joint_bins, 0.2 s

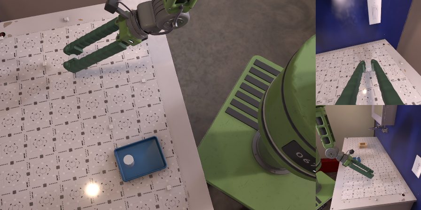R joints 83 49 118 143 43 10, 281 -664 71, 49 -64 -59, -80 -61 0, 23. Torso joints 93. Camera 534 -245 889, -30 -17 -94, -53 85 1

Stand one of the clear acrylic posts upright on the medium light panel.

126 134 115 143 119 129 31 128
